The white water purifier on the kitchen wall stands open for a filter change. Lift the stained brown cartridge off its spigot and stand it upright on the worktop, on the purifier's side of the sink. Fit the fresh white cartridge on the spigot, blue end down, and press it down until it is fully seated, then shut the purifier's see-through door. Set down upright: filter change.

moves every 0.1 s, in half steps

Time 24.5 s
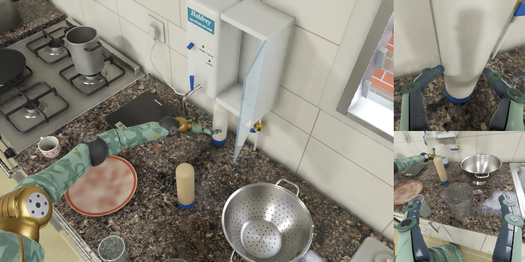C551 R475676274541531586589507455083t500450596i500549597e432708200 L516728449586534537539500408043t500532596i500478597e427701399

Lt500481497i500529487
Lt500486499i500521493
Lt500483497i500523491
Lt500482497i500524491
Lt500480496i500526489
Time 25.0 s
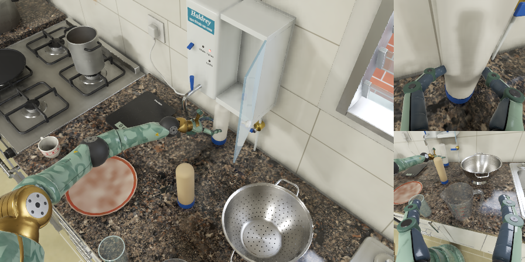C551 R475676274541531586589507455083t500450596i500549597e432708200 L517728449586534537539500408038t500530596i500481596e428701399

Lt500480496i500528487
Lt500479496i500530486
Lt500478495i500531484
Lt500483497i500525489
Lt500494500i500509498
Lt500501500i500499500
Lt500503500i500497500
Lt500505500i500495500
Lt500513500i500481500
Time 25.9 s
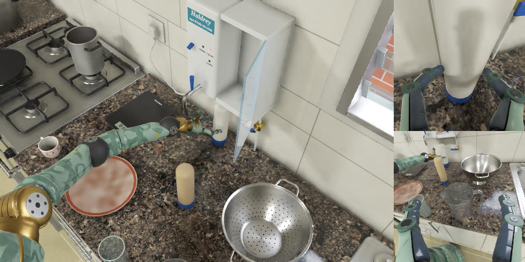C551 R475676274541531586589507455083t500450596i500549597e432708200 L517728449586534537539500408044t500532596i500478597e428701399

Lt500509500i500479499
Lt500502500i500486499
Li500496499
Li500502500
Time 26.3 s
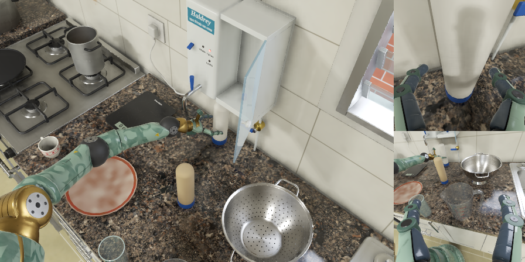C551 R475676274541531586589507455083t500450596i500549597e432708200 L517728449586534537539500408065t500538597i500462596e428701399

hold
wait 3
L506496500
L515496502
L516496499
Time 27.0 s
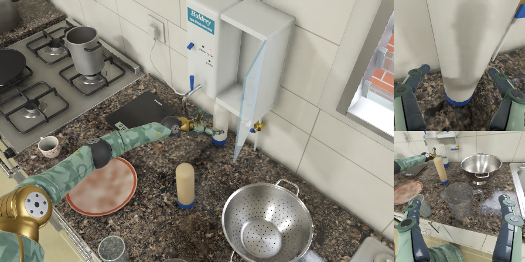C551 R475676274541531586589507455083t500450596i500549597e432708200 L518728450586534537539500408064t500538596i500462597e431702397

L510498497t500497500i500505500
L504498499
Li500505500
L499496498t500498500i500505500
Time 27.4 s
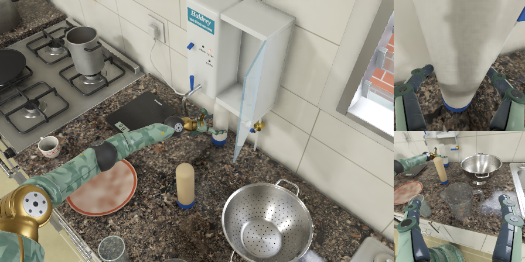C551 R475676274541531586589507455083t500450596i500549597e432708200 L520728450586534537539500408058t500535596i500466597e434702396

Lt500498500i500505500
Lt500497500i500505500
Lt500497500i500505500
Lt500497500i500501500
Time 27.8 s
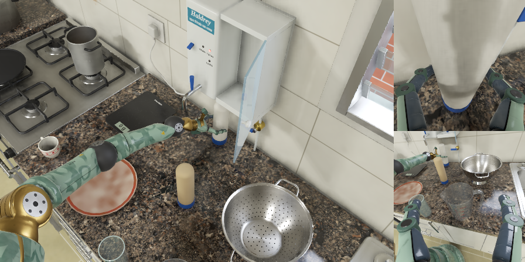C551 R475676274541531586589507455083t500450596i500549597e432708200 L520728450586534537539500408051t500532596i500470597e434702396

Lt500497500
Lt500497500
Lt500499500
Lt500488499i500520497
Lt500475494i500537486
Lt500467487i500546474
Lt500467487
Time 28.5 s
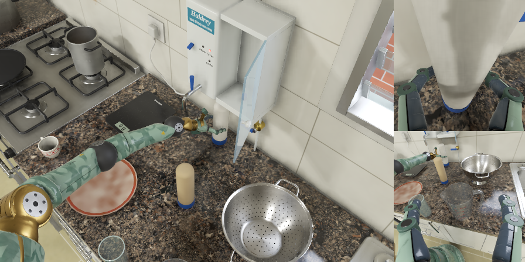C551 R475676274541531586589507455083t500450596i500549597e432708200 L521728450586534537539500408045t500529596i500473596e434702396

Lt500465485i500545472
Lt500466486
hold
Lt500467486i500545473
L491492497
L481484491
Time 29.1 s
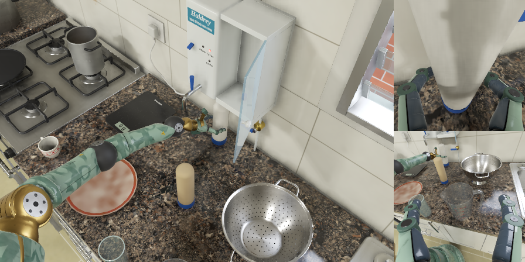C551 R475676274541531586589507455083t500450596i500549597e432708200 L520728450586534537539500408044t500528596i500473596e433702396

L469482486
L459490475
L458492465
L468490443
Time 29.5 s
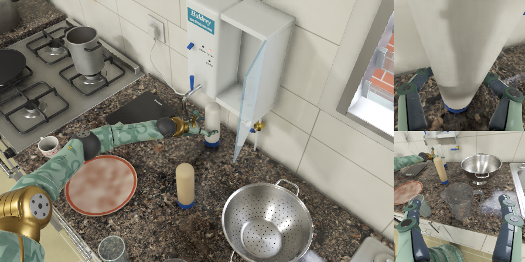C551 R475676274541531586589507455083t500450596i500549597e432708200 L514727446586535537539500408044t500527596i500473596e420699402

L476486426
L480482418
L484478419
L490462426500496500500
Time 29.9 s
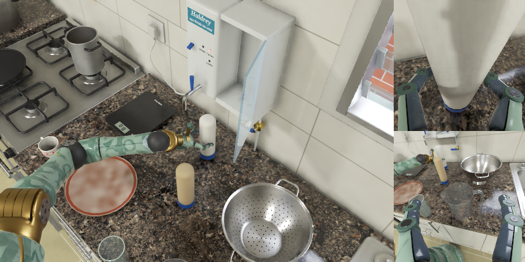C551 R475676274541531586589507455083t500450596i500549597e432708200 L509724428586534537539500408044t500527596i500473596e410708399

L493442435500494500500
L497418455499492498500
L501402477499490498500
L505392488500488500500
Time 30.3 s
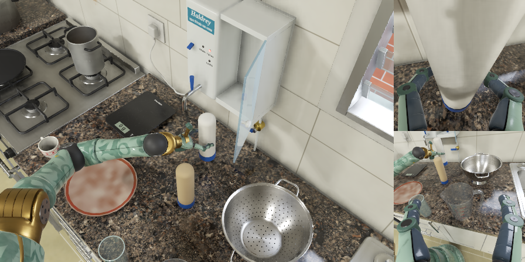C551 R475676274541531586589507455083t500450596i500549597e432708200 L509711419585534541544499410044t500527596i500473596e411707400

L504392493500486500500e534444521
L505390494502486499500
L505390494502488499500
L505392496500488500500
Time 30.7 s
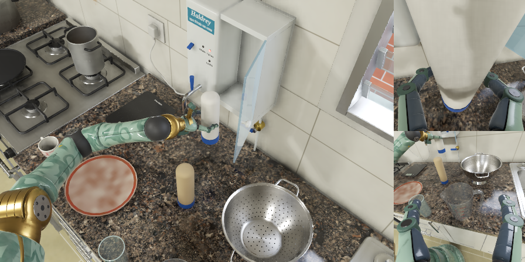C551 R475676274541531586589507455083t500450596i500549597e432708200 L510688418580534550553500415044t500527596i500473596e419696403

L509394502500486500500
L514398506500488500500
L519404509500490500500
L517422509499492498500
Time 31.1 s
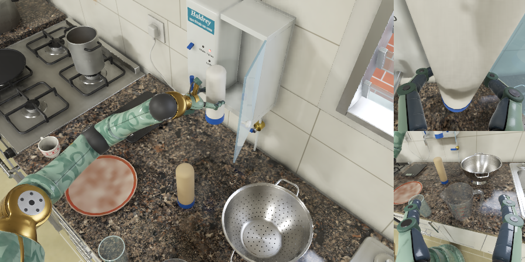C551 R475676274541531586589507455083t500450596i500549597e432708200 L514664420574535557561500421044t500527596i500473596e433689400

L511444509501494498500
L504470505
hold
L498496499
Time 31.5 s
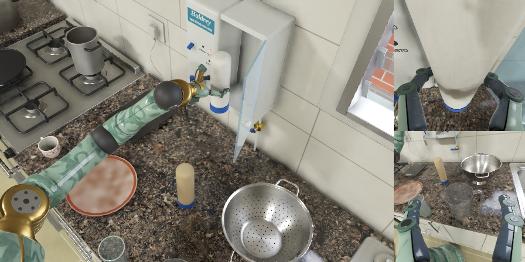C551 R475676274541531586589507455083t500450596i500549597e432708200 L516657421573534559563500422044t500527596i500473596e439686398

hold
hold
hold
L511498509
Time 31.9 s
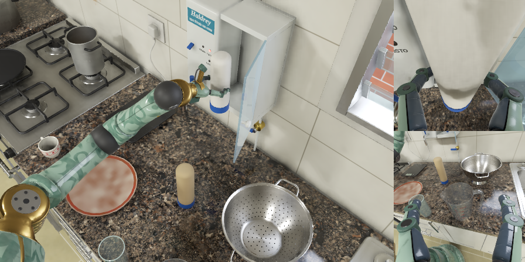C551 R475676274541531586589507455083t500450596i500549597e432708200 L516657421573534559563500422044t500527596i500473596e439686398

L527498521e522486489
L543498533e531476484
L553498543e538464480
L555498544e539458476
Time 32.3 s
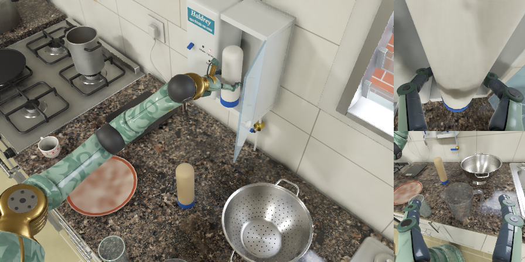C551 R475676274541531586589507455083t500450596i500549597e432708200 L525658429573534559563500422044t500527596i500473596e444682395

L550498541e538454472
L539500532e534454475
L526500524e529464477
L514500512e521476479
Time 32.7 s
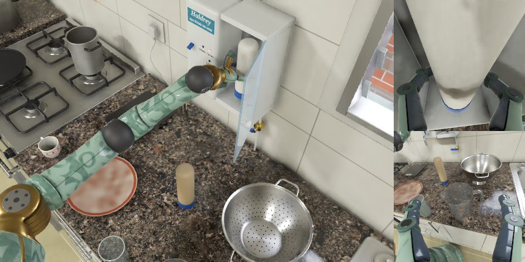C551 R475676274541531586589507455083t500450596i500549597e432708200 L535658437573534559563500422044t500527596i500473596e451673390

L505500503e511484488
hold
L496498499
hold
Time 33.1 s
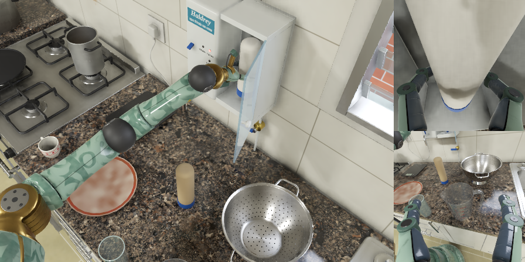C551 R475676274541531586589507455083t500450596i500549597e431708200 L536659438573534559563500422044t500527596i500473596e452671389

hold
L494500495
L494504495
L494506495
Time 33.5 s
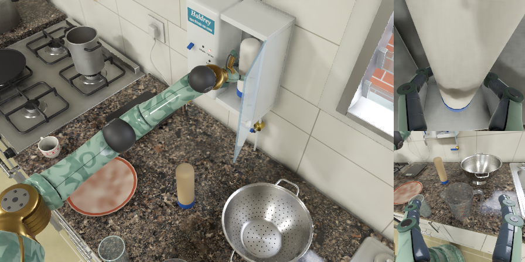C551 R475676274541531586589507455083t500450596i500549597e431708200 L536659437573534559563500422044t500527596i500473596e451672390

Re504500501 L495508497e497498503
L495510497
L495514497
L499520498
